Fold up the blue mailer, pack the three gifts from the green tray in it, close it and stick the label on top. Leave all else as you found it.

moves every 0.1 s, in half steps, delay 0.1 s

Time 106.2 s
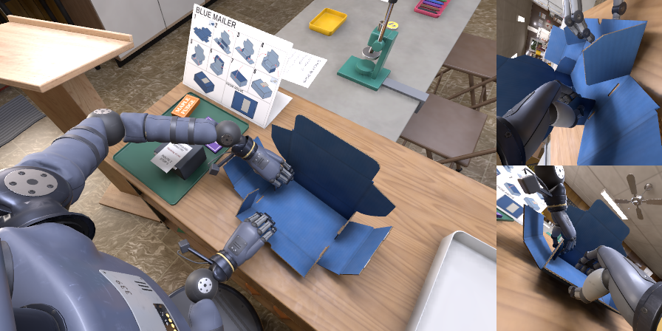C558 R501684317547572552548430553039t515519625i521573626m504573625r487573621l472575609e485677200 L514690356538590522432511572000t519448618i522436623m504439619r488419622l472417609e404635362

R517476519513500489500
R519480521512498491500t501505499
R521484521510500490500
R521490521508500490500t502507499
R521496521508500492500t503508499
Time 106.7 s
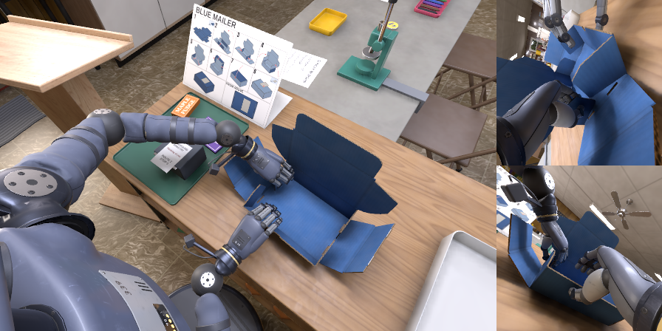C558 R505679321553562558542422546041t513517624i521573626m504573625r487573621l472575609e488677203 L514690356539589522432511572000t518448618i522436623m504439619r488419622l472417609e404635362

R517500519508500494500t504508499
R513504515506500496500t504508499
R508506508t504508500
Rt504507500
R502502504500500498500t504506500
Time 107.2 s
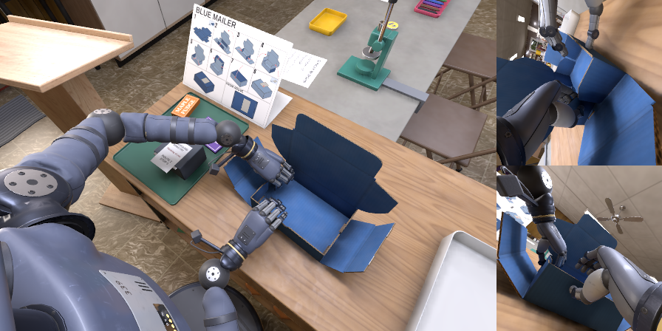C558 R509678324555556561538417541036t514522624i521573626m504573625r487573621l472575609e492678206 L514690356538590522432511572000t518448618i522436623m504439619r488419622l472417609e404635362

Rt505505500
hold
hold
hold
Rt504504499 L496512496512498495500
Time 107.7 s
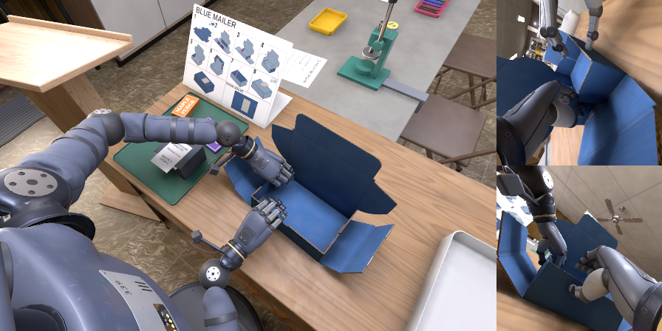C558 R509678325556556561537417542035t515522625i521573626m504573625r487573621l472575609e492678206 L514690356538590522432511572000t518448618i522436623m504439619r488419622l472417609e404635362

L494514496527496485500
Rt503503499 L492514494533496482500
L494514494533496482500
Rt501503500 L496516494533496482500
L496516494533494482500
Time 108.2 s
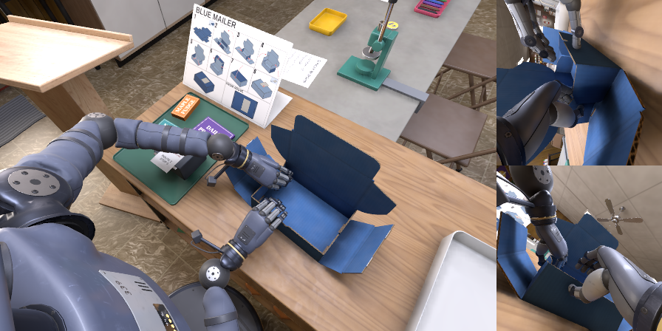C558 R508678325556556561537417541036t517522624i521573626m504573625r487573621l472575609e492678206 L514690356548577542431504572000t518448618i522436623m504439620r488419622l472417609e398637360

L496516494533492482500
L496516496533492482500
Rt501504500 L496516496529494483500
Rt500504500 L496516498523494487500
L496516500516496493500
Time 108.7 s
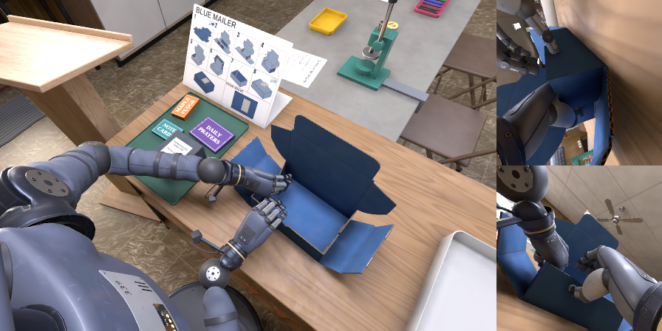C558 R508678325556556561537417541036t516522625i521573626m504573625r487573621l472575609e492678206 L514690356557551564426497568000t518448618i523436623m504438621r488419622l472417609e391653345

Rt500503499 L496518500510498496500
L494518500508498496500
hold
Rt499502499 L496518500
hold
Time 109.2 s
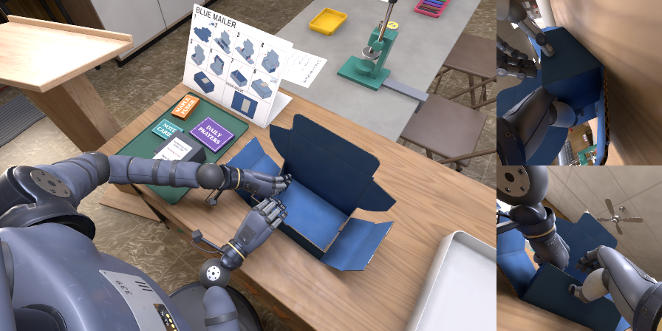C558 R509679325556556561537417541035t516523624i521573626m504573625r487573621l472575609e492678206 L514689356556548567425496566000t519448618i523436623m504439621r488419622l472417609e391654344

R502498500500500502500t499501500
R502484492494496506500t499500500
R507468488487492511500
R518454505483494515500t500499500e493500512
R533448528479498519500e498500552
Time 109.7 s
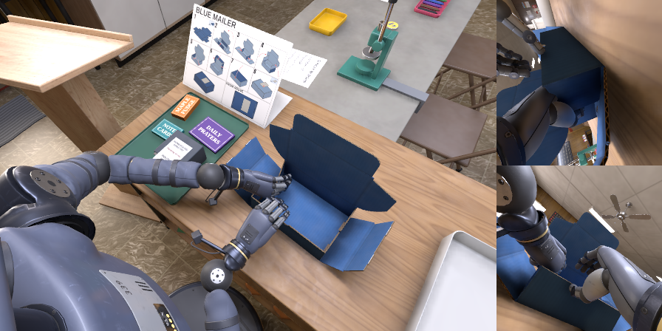C558 R510674323550563559541422548035t515523624i521573626m504573625r487573621l472575609e491678204 L514689356556549567425496566000t519448618i523436623m504439621r488419622l472417609e391654344

R538458536475494519500t500498501e517500563
R535474528475486517500e552498551
R529486515477482513500t500499500e578494534
R528494507480482509500e581490522
R528500505482480509500e587484514
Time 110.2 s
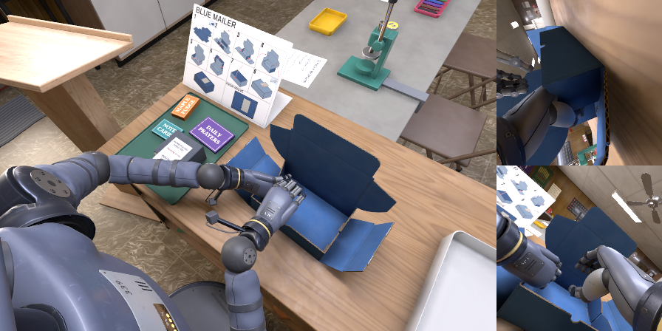C558 R518667329536580548544440566037t515521624i521573626m504573625r487573621l472575609e500677217 L514689356556549567425496566000t519448618i523436623m504439621r488419622l472417609e391654344

R526502505482476509500e598476511
R528500503479476511500e592472508
R528502503479476511500e572472509
R528502501482476509500e552478506
R526502499484476509500
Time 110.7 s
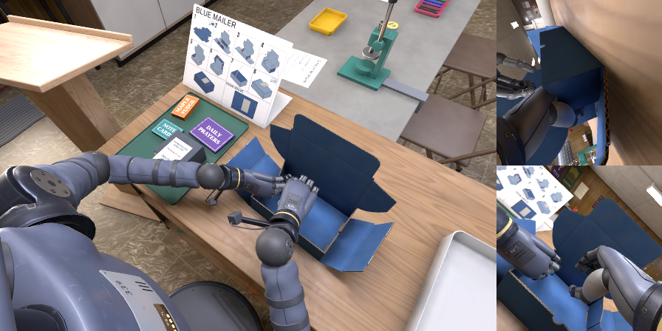C558 R525667330519590539532457584037t515521624i521573626m504573625r487573621l472575609e522671220 L514689356556548567425496566000t519448618i523436623m504439621r488419622l472417609e391654344

R524498497486478507500
R526498495488478507500
R531498489488476507500
R537494480488474507500
R542488466492468506500
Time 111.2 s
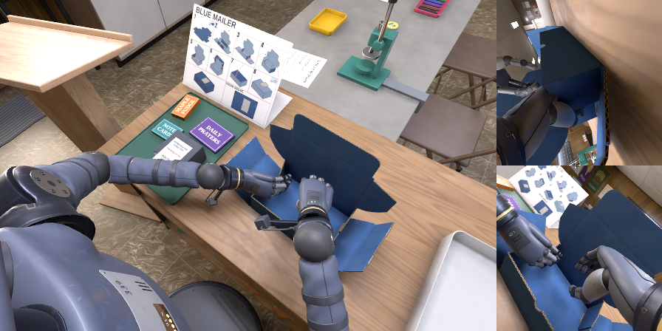C558 R532667328506595530515470594037t515521624i521573626m504573625r487573621l472575609e536664220 L514689356556548567425496566000t519448618i523436623m504439621r488419622l472417609e391654344

R546482452496466504500
R549478442500466504500
R547476436502466502500
R547476434504468502500
R547476434506468502500
